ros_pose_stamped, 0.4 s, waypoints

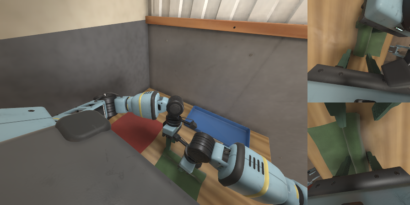R 366 34 23, 0 10 -100, 100 0 0, 51. L 391 121 67, -30 -20 -93, -95 0 30, 46. Base. Camera 155 50 567, 58 44 -69, 60 -80 0
right_pose: {position: {x: 0.3663, y: 0.0338, z: 0.0228}, orientation: {x: -0.706, y: -0.706, z: -0.036, w: 0.034}}
right_gripper: {position: 0.0510}
left_pose: {position: {x: 0.3912, y: 0.1211, z: 0.0674}, orientation: {x: 0.707, y: -0.684, z: -0.039, w: 0.178}}
left_gripper: {position: 0.0463}
base: {forward: 0.0000, left: 0.0000, turn_left: 0.000}

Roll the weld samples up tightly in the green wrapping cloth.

right_pose: {position: {x: 0.3657, y: 0.0342, z: 0.0178}, orientation: {x: -0.708, y: -0.705, z: -0.035, w: 0.036}}
right_gripper: {position: 0.0110}
left_pose: {position: {x: 0.4050, y: 0.0871, z: 0.0553}, orientation: {x: 0.681, y: -0.622, z: -0.199, w: 0.331}}
base: {forward: -0.0001, left: -0.0001, turn_left: 0.000}
